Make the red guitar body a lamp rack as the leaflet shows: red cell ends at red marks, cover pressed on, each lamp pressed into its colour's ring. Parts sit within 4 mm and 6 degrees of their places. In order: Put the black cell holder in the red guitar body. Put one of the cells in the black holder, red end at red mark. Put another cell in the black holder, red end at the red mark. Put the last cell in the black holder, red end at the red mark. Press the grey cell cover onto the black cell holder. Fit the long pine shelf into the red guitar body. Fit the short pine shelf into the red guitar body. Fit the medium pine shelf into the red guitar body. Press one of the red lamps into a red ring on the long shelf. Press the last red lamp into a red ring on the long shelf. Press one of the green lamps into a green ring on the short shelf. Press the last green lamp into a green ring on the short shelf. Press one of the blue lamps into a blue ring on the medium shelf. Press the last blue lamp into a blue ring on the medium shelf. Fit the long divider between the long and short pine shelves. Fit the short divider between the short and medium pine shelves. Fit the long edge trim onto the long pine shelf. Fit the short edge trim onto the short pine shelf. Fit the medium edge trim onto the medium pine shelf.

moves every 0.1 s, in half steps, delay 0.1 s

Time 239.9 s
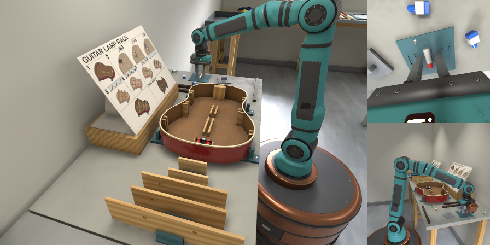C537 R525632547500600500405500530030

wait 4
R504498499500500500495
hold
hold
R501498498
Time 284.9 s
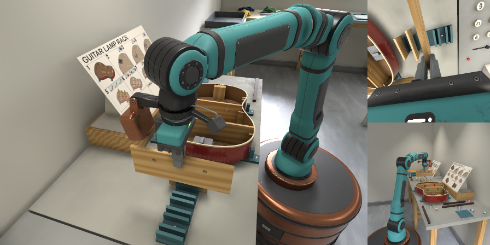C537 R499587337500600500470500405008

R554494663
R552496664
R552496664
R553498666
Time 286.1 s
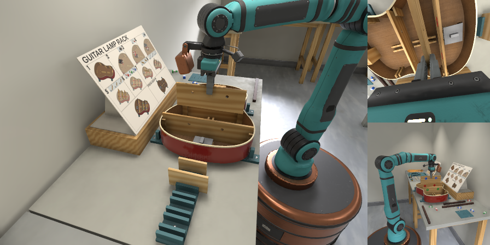C537 R526587422500600499470499405008

R551496662
R549500654
R542508632
R532518601
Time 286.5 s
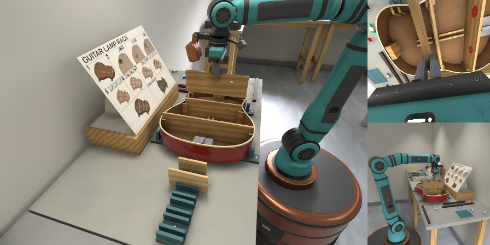C537 R533587446500600499470499405008

R519534561
R509542529
R503532510
hold
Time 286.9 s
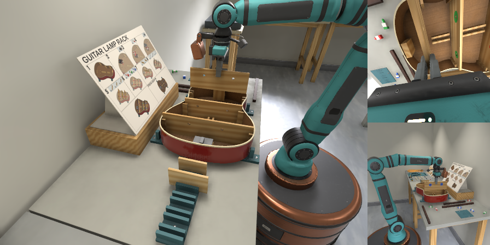C537 R537591459500600499470499405008

hold
R502498499
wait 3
R501498497
hold
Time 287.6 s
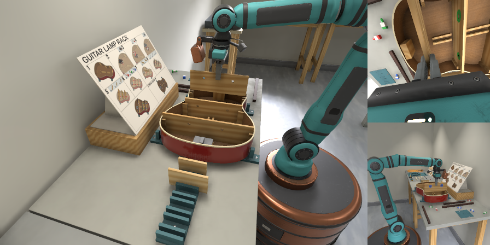C537 R537594459500600500470500405008

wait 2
R504498499
R504502499
R503506497
R501510497
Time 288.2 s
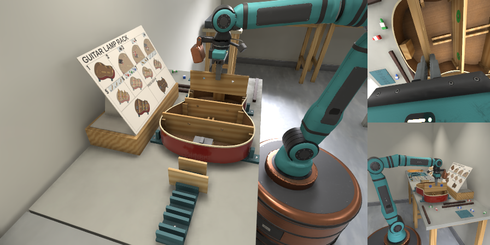C537 R537594459500600500470500405008

R502512499
R502514499
R502512499
R502512499
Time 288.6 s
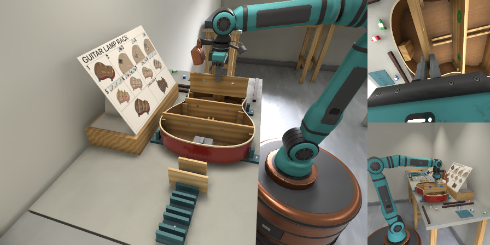C537 R537596459500600500470500405008

R502512499
hold
hold
hold
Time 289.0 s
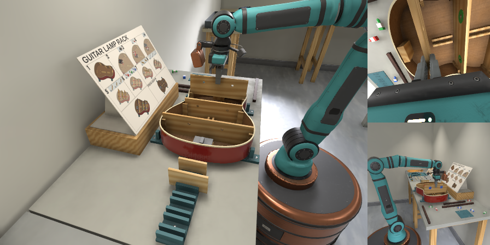C537 R537599459500600500470500405008

R502520499
R502542499
R502562499
R500566500
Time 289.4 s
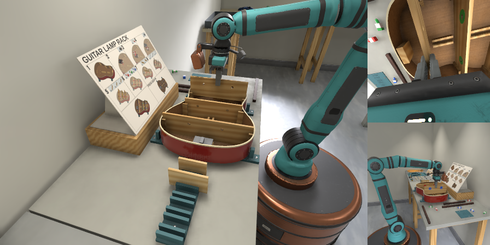C537 R538602458500600500470500405008

R502558499
R502544499
R502524499
R502510499
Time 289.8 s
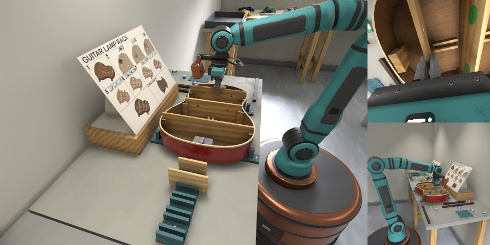C537 R537612459500600500470500405008

hold
hold
hold
R502498499500500500513
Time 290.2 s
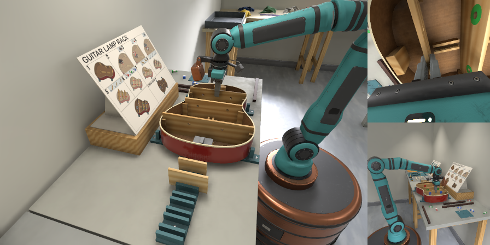C537 R537614459500600500470500405008

hold
hold
hold
R503484501
R503460501
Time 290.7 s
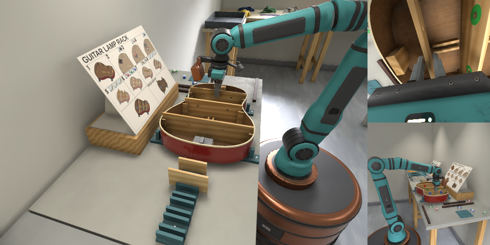C537 R537614458500600500470500405021

R503430501
R503404503500502500500
R511408513500514500500
R523436533500534500500
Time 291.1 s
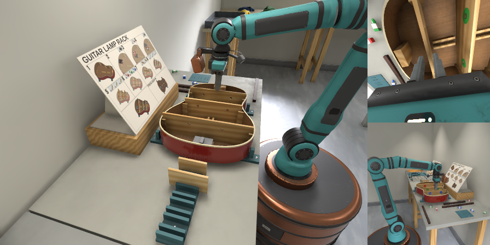C537 R538602459500600500469500405021

R540476556500558500514
R557512579500580500500
R566532592500594500500
R571540600500602500500
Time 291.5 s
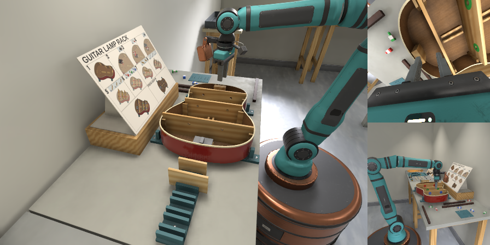C537 R544598468500600500439499421035

R572542602501606499500
R572544604501606498500
R571544603501606498500
R571544602503604499500
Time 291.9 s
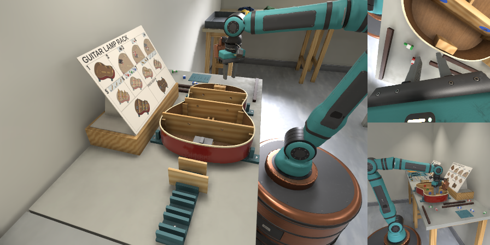C537 R556606485499600499405499470035

R563552589502592499500
R551572572502572498500
R535584548502548498500
R520584525
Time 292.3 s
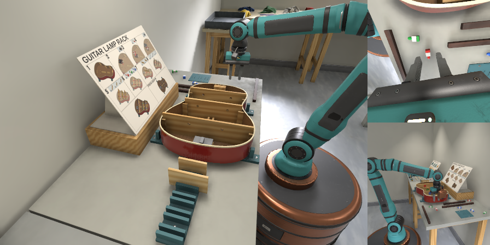C537 R565615500499600499402500520035

R511564510
R504536501
hold
hold
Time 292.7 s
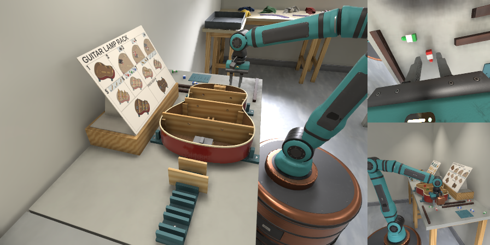C537 R567626502500600500404500527035

hold
R500516500
R500532500501502502500
R500542500
R500538500
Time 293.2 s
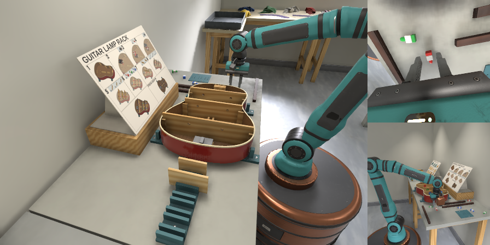C537 R567628502500600500404500527035

R502524499
hold
hold
R502498499500500500474
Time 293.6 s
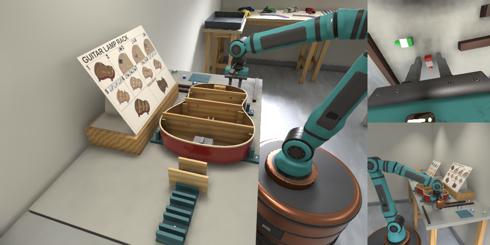C537 R567633502500600500404500528035

hold
hold
hold
hold
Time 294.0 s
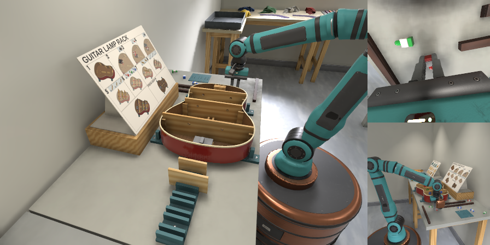C537 R567633502500600500404500528015

hold
R502472499
R500444500
R496404495500494500500
R491386484500484500500
R474392460500458500500
